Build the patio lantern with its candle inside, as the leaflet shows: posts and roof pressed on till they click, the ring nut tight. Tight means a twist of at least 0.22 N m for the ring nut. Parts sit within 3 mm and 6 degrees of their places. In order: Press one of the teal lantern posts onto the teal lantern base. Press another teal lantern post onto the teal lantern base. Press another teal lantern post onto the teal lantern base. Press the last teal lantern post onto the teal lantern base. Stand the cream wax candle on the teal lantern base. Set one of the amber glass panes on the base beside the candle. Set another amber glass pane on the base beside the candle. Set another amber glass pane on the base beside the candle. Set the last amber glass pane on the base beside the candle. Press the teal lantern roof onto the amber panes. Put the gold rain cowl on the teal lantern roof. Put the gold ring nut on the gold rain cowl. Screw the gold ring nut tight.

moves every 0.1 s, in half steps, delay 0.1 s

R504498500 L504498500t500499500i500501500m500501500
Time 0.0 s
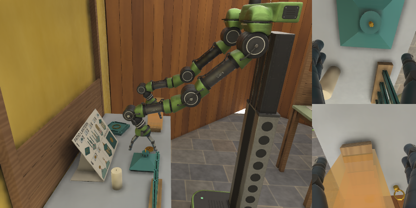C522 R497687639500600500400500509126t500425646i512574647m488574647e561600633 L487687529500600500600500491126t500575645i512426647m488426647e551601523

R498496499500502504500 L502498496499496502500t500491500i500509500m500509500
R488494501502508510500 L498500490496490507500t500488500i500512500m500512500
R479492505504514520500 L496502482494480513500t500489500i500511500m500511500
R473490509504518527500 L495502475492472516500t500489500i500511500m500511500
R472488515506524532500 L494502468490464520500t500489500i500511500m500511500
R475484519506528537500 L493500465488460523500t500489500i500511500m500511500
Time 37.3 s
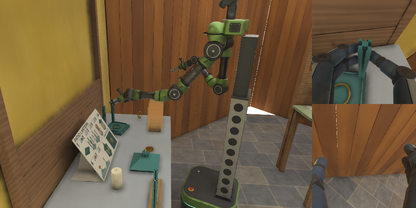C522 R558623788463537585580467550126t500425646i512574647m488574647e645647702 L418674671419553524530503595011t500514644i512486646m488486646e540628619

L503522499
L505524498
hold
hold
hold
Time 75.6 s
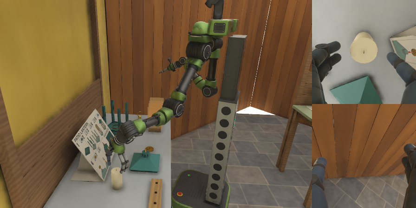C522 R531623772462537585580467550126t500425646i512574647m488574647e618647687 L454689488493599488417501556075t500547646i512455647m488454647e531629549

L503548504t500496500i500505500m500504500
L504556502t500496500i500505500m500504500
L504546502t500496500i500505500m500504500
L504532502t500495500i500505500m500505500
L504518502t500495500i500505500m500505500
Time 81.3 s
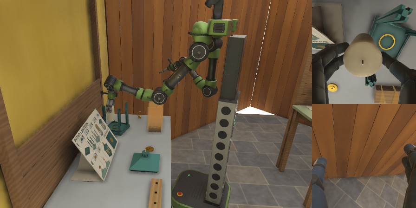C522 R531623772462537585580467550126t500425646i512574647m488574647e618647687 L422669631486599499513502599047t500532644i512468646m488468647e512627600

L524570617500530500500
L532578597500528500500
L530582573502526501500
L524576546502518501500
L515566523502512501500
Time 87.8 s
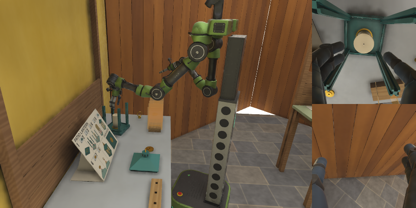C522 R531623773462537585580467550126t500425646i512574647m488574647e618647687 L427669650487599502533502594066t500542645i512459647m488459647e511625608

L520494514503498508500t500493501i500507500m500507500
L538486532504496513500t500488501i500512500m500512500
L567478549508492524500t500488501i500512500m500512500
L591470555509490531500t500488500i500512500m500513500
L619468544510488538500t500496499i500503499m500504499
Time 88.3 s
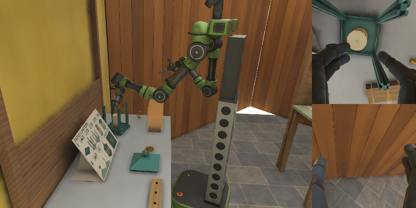C522 R531623772462537585580467550126t500425646i512574647m488574647e618647687 L435667657477597505530502595040t500529646i512472647m488471647e521632608

L637468526511486541500t500484495i500512497m500513497
L648468503512486542500t500495500i500505500m500505500
L654470488513488540500t500488496i500509498m500510497
L657472478512490539500t500503502i500500501m500500501
L657474473512490539500i500499501
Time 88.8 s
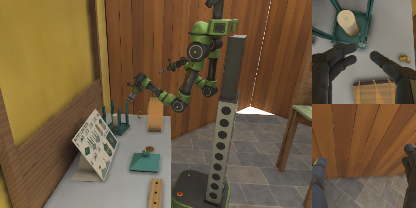C522 R531623773462537585580467550126t500425646i512574647m488574647e618647687 L462661659451587509521502598018t500517643i512481645m488482645e555646598

L657476472512490539500m500497502
L656480471512492539500
L655486468513494540500
L649494465515494541500
L632510465515496541500
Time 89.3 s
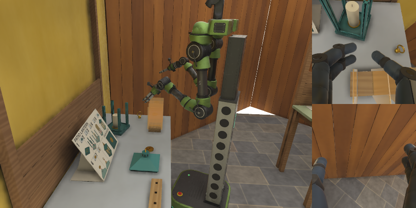C522 R531623773462537585580467550126t500425646i512574647m488574647e618647687 L491657653430570512515498599025t500522645i512479646m488479647e588643572

L609528470514500538500
L576542478512502533500
L549550487511504523500
L525540495506504514500
hold
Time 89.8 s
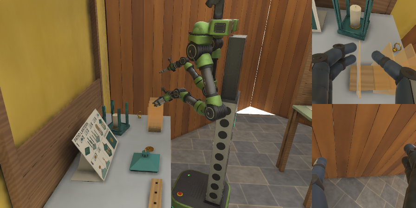C522 R531623772462537585580467550126t500425646i512574647m488574647e618647687 L506664649417553517515493599025t500522645i512479646m488479647e594634548

hold
hold
hold
hold
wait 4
L500500500
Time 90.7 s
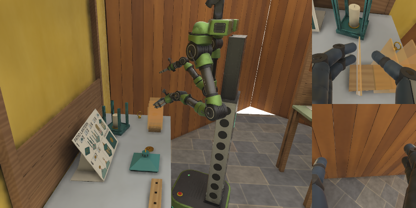C522 R531623772462537585580467550126t500425646i512574647m488574647e618647687 L506665649417552517516493598025t500522645i512479646m488479647e594633548

hold
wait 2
L502516496
L503532495
L501550494
L503556495
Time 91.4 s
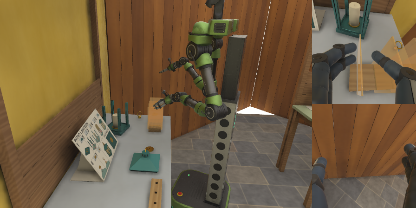C522 R531623772462537585580467550126t500425646i512574647m488574647e618647687 L506669649417552517516493598025t500522645i512479646m488479647e594633548

L502550496
L501538498
hold
hold
L503504499
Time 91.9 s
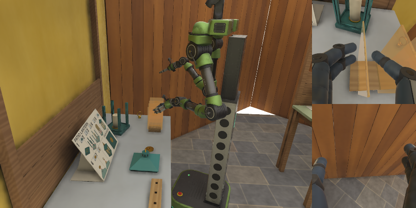C522 R531623772462537585580467550126t500425646i512574647m488574647e618647687 L506676648417552517516493598025t500522645i512479646m488479647e594634549

hold
hold
hold
Lt500491500i500509500m500509500
Lt500476494i500524490m500524490
Li500524490m500524490
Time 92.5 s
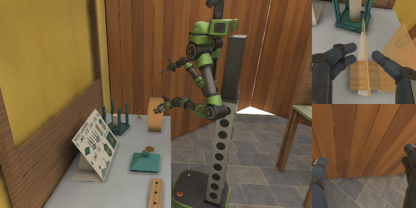C522 R531623772462537585580467550126t500425646i512574647m488574647e618647687 L506677648417552517516493598017t500517645i512483646m488484647e594634548

Li500519490m500519490
Lt500481492i500521486m500521486
Lt500479490
Lt500478490i500520487m500520487
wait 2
L500490500
L500480500
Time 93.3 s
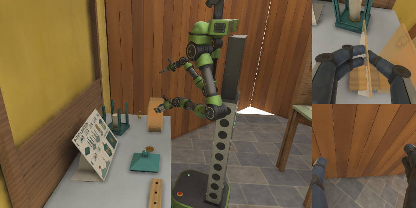C522 R531623772462537585580467550126t500425646i512574647m488574647e618647687 L506677648417552517516493598000t500508645i512495642m488495642e594634548

L500456500
L501436498
L501422498
L501424498
L503442499
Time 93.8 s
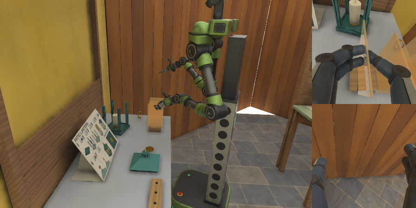C522 R531623772462537585580467550126t500425646i512574647m488574647e618647687 L506667648417553517516493598000t500508645i512495641m488495642e595633548

L503466499
hold
hold
hold
hold
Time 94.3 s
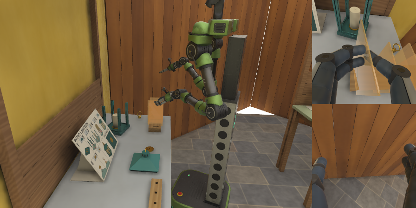C522 R531623772462537585580467550126t500425646i512574647m488574647e618647687 L506662648417553517516493598000t500509645i512495641m488495642e594633547

L496478498
L489454499504502500500
L471430499507502499500
L451416500509504500500
L425410498509504500500
